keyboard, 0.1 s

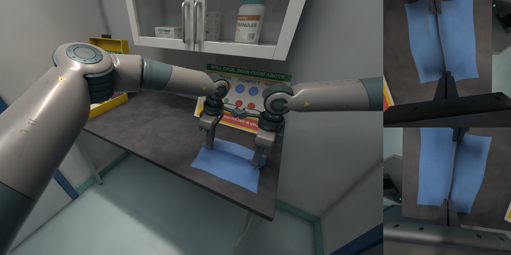R 237 445 386, 0 100 0, 48 0 88, 2. L 75 445 474, 0 100 0, -48 0 -88, 2. Base. Head -2 36. Camera 478, 0 59 81, 100 0 0

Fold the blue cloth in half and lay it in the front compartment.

R> r10 x2 L> r10 x2
